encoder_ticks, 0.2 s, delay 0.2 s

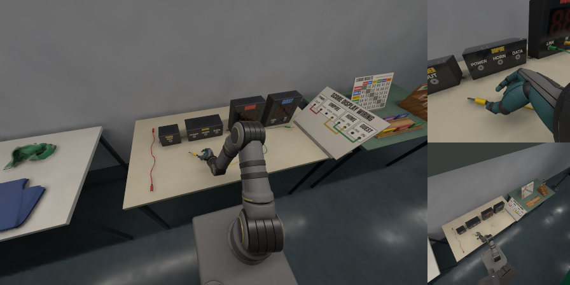R joints 11 54 16 120 -4 -54 53, 544 89 43, 51 64 -57, 78 -62 0, 18, tips 13 18 105, 13 61 105, 6 37 62. Torso joints 589. Base. Head -14 49. Camera 15 140 758, 64 -16 -76, -24 -97 0
2178,2662,2230,3414,1999,1435,2655,18,13,18,105,13,61,105,6,37,62,589,0,0,2048,1889,2607

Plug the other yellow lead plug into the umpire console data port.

2143,2733,2233,3325,2015,1450,2638,18,13,18,105,13,61,105,6,37,62,589,0,0,2048,1890,2606
